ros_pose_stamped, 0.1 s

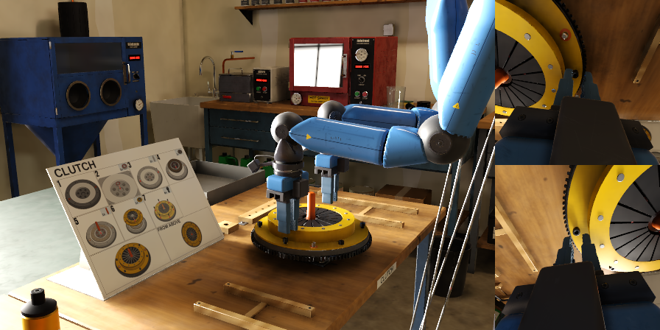R 340 -184 928, 0 0 -100, 53 85 0, 17. L 463 45 930, 0 0 -100, 65 76 0, 18. Base. Camera 516 1194 1343, 3 -97 -23, -100 -3 -1
right_pose: {position: {x: 0.3400, y: -0.1837, z: 0.9276}, orientation: {x: 0.276, y: 0.961, z: -0.001, w: 0.001}}
right_gripper: {position: 0.0170}
left_pose: {position: {x: 0.4628, y: 0.0454, z: 0.9296}, orientation: {x: -0.346, y: -0.938, z: 0.001, w: 0.001}}
left_gripper: {position: 0.0179}
base: {forward: 0.0000, left: 0.0000, turn_left: 0.000}

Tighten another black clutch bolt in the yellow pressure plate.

right_pose: {position: {x: 0.3397, y: -0.1837, z: 0.9219}, orientation: {x: 0.277, y: 0.961, z: -0.001, w: 0.001}}
left_pose: {position: {x: 0.4627, y: 0.0439, z: 0.9239}, orientation: {x: -0.347, y: -0.938, z: 0.001, w: 0.001}}
